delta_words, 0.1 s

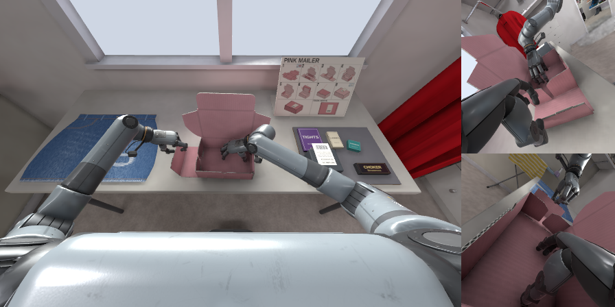R 19 651 378, -1 100 5, -98 -2 21, 88, tips 17 -5 124, 28 99 125, 6 100 124, -17 99 121. L -238 594 383, 21 98 4, -96 21 -21, 16, tips 17 -23 107, 26 -68 106, 6 -44 64, -13 -42 57. Base. Camera 668, 0 85 53, 100 0 0

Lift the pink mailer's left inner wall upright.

R right 2 down 15 near 1 tipnear 1 close 15t501510502i500500500m500501502r500500500 L left 2 down 6 tipaway 0 close 1t500499500i500502501m500499502r500499502 B500500500
